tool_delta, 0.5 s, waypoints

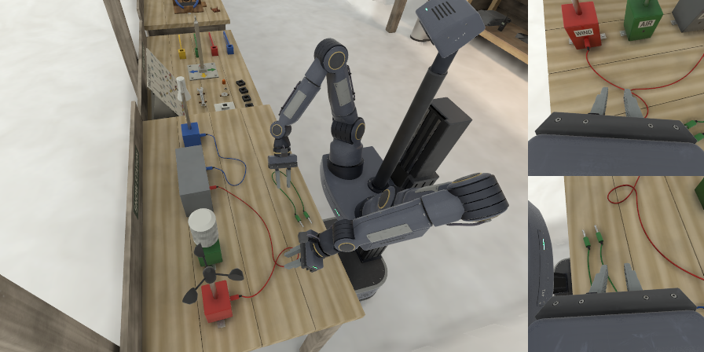R 107 920 743, 9 80 -60, -99 0 -15, 29. L 106 883 404, -62 78 2, 4 0 100, 29. Base. Camera 1010, 2 76 65, 100 -3 0

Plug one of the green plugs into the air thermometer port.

R562456594519500475500 L501499500500500500500 B500500500
